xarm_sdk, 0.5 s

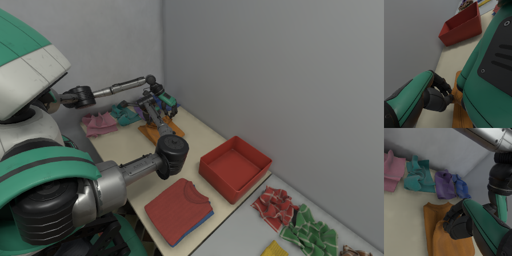R 494 203 88, 1 0 -100, 63 78 1, 0, tips 16 43 122, 21 57 125, 4 56 124, -12 53 122, -28 55 109. L 616 191 88, 0 -1 -100, -57 82 0, 0, tips 16 -42 123, 20 -57 125, 4 -56 125, -12 -51 122, -27 -54 110. Base. Camera 110 -499 707, 55 54 -63, 74 -67 8
right.set_servo_cartesian([494.3, 203.0, 87.9, 179.7, 0.3, 141.2])
right.set_gripper_position(0)
right.move_thumb(15.6, 43.5, 122.3)
right.move_index(20.5, 57.5, 124.8)
right.move_middle(4.1, 55.8, 124.0)
right.move_ring(-12.3, 52.6, 122.0)
right.move_little(-28.0, 54.8, 109.5)
left.set_servo_cartesian([616.1, 191.5, 87.7, -179.8, -0.4, -145.5])
left.set_gripper_position(0)
left.move_thumb(16.0, -42.3, 122.6)
left.move_index(20.5, -57.0, 125.5)
left.move_middle(3.6, -56.4, 124.6)
left.move_ring(-12.4, -51.5, 121.8)
left.move_little(-27.2, -53.5, 109.6)
base.move(0.0, 0.0, 0.0)

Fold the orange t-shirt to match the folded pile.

right.set_servo_cartesian([493.2, 219.4, 56.8, 179.4, 0.3, 141.2])
right.move_thumb(16.7, 53.0, 118.5)
right.move_index(20.4, 49.4, 122.0)
right.move_middle(4.2, 54.3, 123.1)
right.move_ring(-12.3, 52.5, 122.0)
right.move_little(-27.9, 54.8, 109.5)
left.set_servo_cartesian([615.0, 207.3, 57.7, -179.9, -0.4, -145.5])
left.set_gripper_position(4)
left.move_thumb(16.4, -53.4, 118.3)
left.move_index(20.3, -48.1, 122.0)
left.move_middle(4.0, -53.1, 123.3)
left.move_ring(-12.4, -51.4, 121.8)
base.move(0.0, -0.2, 0.0)
